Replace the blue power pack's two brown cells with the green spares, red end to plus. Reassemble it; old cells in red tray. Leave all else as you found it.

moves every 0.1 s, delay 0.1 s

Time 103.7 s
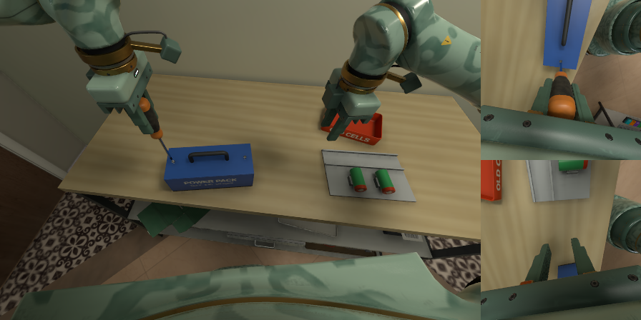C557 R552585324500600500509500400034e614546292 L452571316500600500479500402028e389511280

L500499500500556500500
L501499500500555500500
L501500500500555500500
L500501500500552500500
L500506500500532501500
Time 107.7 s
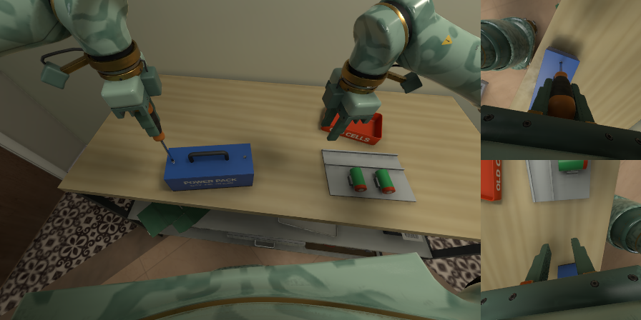C557 R552584324500600500509500400034e614546292 L453574317499600500480500598028e389528285

L500503500
L500496500500496500500
L499488500500493500500
L493480499500494499500
L484478497
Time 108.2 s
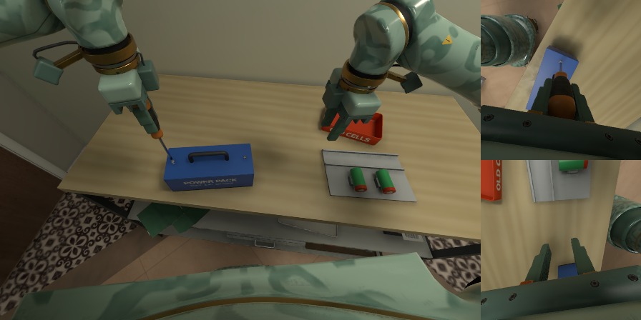C557 R552584324500600500509500400034e614546292 L453570316500600500473500596028e389527284

L468481496
L455484496
L452487496
L456489496500500501500
L468491497
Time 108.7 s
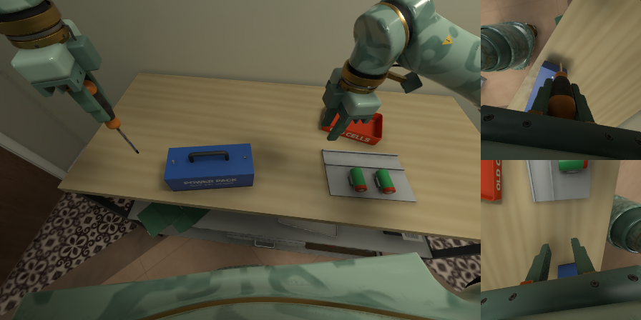C557 R552584324500600500509500400034e614546292 L430561315501600500472500596028e376522269

L479494498
L490497499
hold
hold
hold
R491500499500500500520
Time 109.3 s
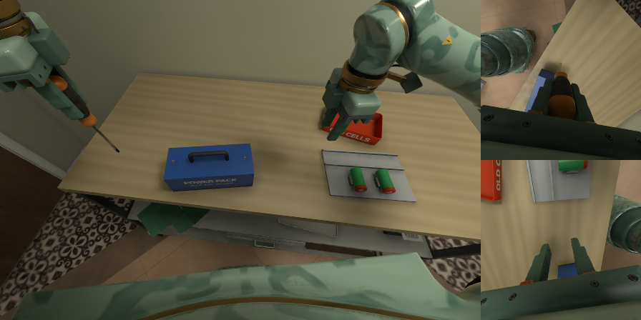C557 R552585324500600500509500400034e614546292 L425559314500600500472500596028e374521265

R479499498
R467499497
R457499497e469501524
R450499497e464497526
R446499496e458496526
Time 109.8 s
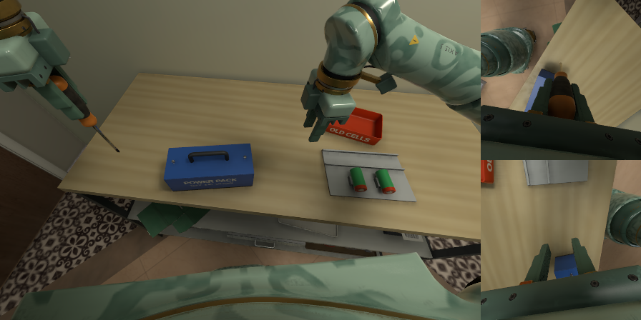C557 R535584323501600500509500400054e599546303 L425559314500600500472500596028e374521265

R446499496e454498523
R446499496e454495520
R445500495e453496516
R447499496e451498512
R450499497
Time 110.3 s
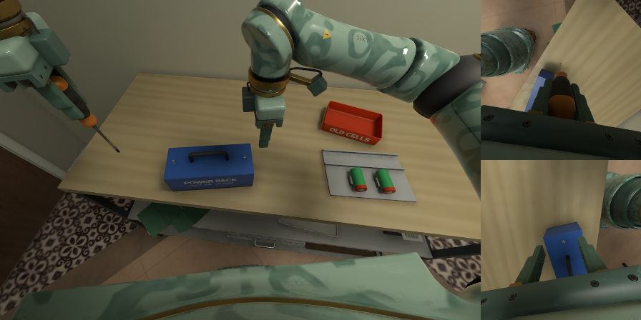C557 R505584320501600499509499400054e572544313 L425559314500600500472500596028e374521265

R455500497
R467499497
R479499498
R491500499e493497500
R497500500
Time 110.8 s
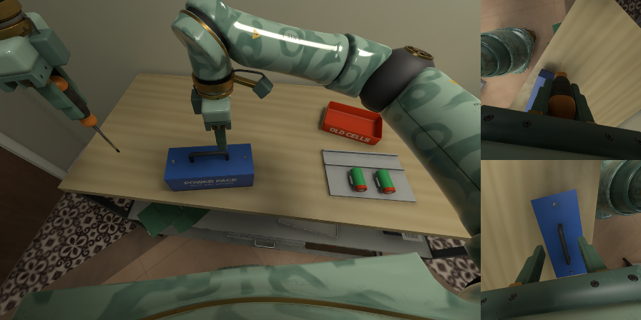C557 R488584319501600500509499400054e558543314 L425559314500600500472500596028e374521265

hold
hold
R496506499500500501484
R491515498
R485524498
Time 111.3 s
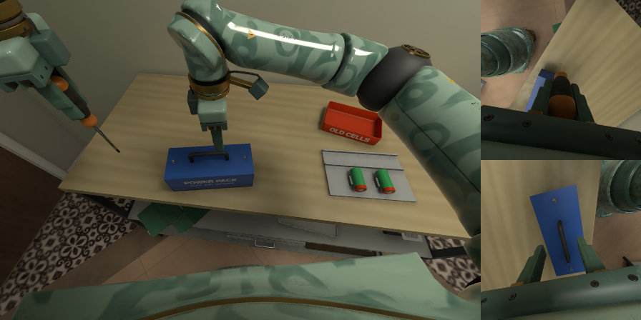C557 R486585319500600500508500400038e557543314 L425560314500600500472500596028e374521265

R482529498
R483528498501500500500
R488522499e490507498
R494517499e496503499
R498512499
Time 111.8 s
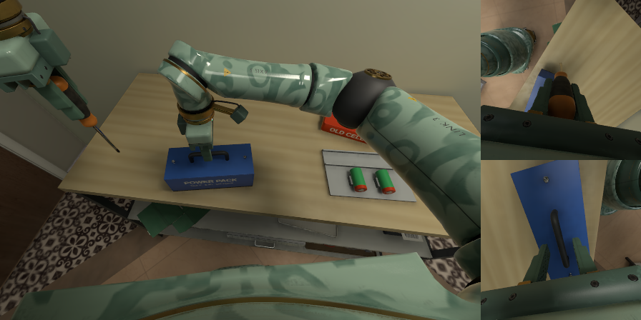C557 R478599318500600500508500400038e549551312 L425559314500600500472500596028e374521265

R500506499
hold
hold
R501499501500500500462
hold
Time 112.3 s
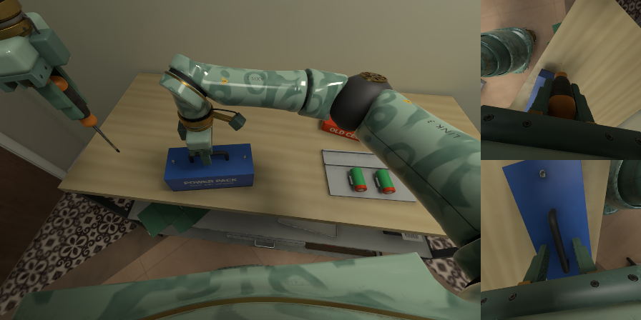C557 R477603318500600500509500400036e549552312 L425559314500600500472500596028e374521265

R500500500
hold
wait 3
R500493499
R500487499
R500483500
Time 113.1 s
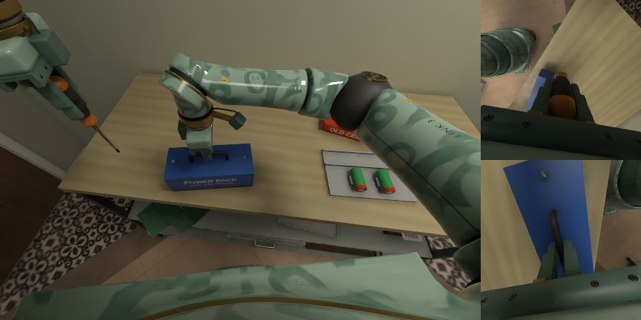C557 R477602318500600500508500400011e549551312 L425560314500600500472500596028e374521265

R500484499 L500499499
R500489499
hold
hold
hold
R501488500
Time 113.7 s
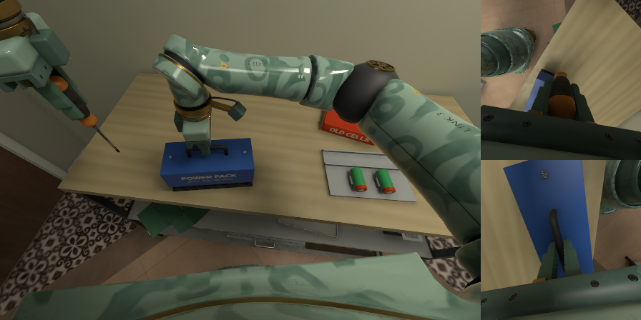C557 R477596318500600500508500400011e549548313 L424560314500600500472500596028e374521265

R500476500
R500463499
R500455501
R500462512
R500477526
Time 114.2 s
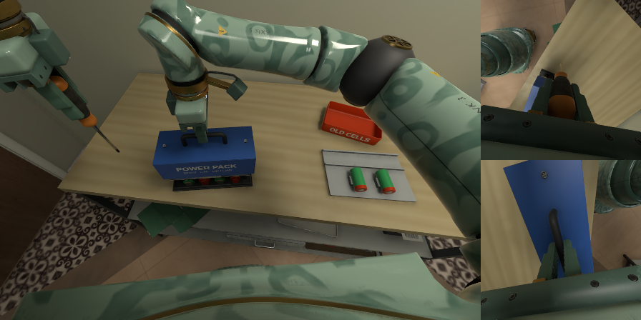C557 R477582319500600500509500400011e548538314 L424560314500600500472500596028e374521265

R500494541
R499507550
R500513553
R500518550
R500527537
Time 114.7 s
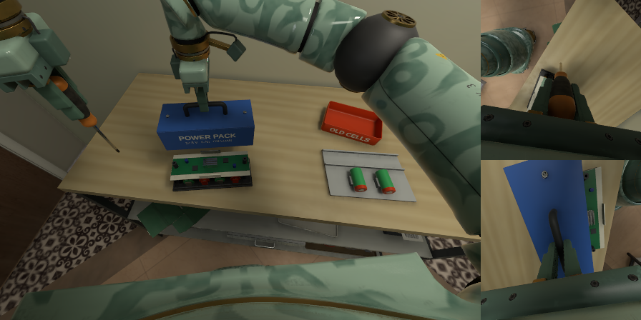C557 R477580341500600499509499400011e542533313 L424560314500600500472500596028e374521265

R500537524
R500538513
R501534506
R501524501
R500516499
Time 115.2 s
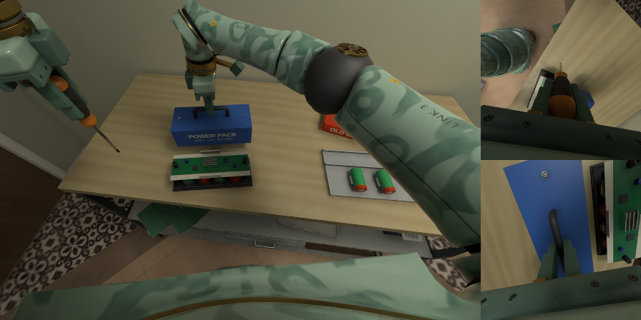C557 R476598354500600500508500400011e534542310 L425560314500600500472500596028e374521265

R500511499
R500510499
R500505500
hold
R501500499
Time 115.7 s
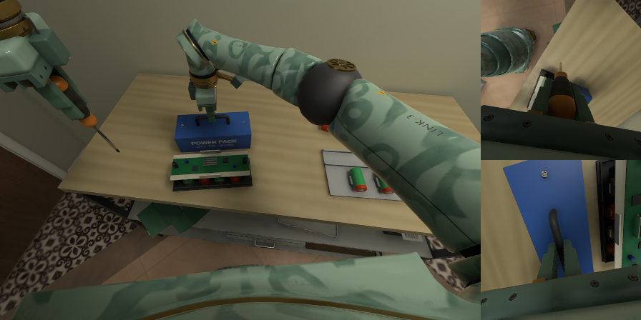C557 R476605355500600500508500400011e532545309 L424560314500600500472500596028e374521265

hold
hold
R500500499500500500527
hold
hold
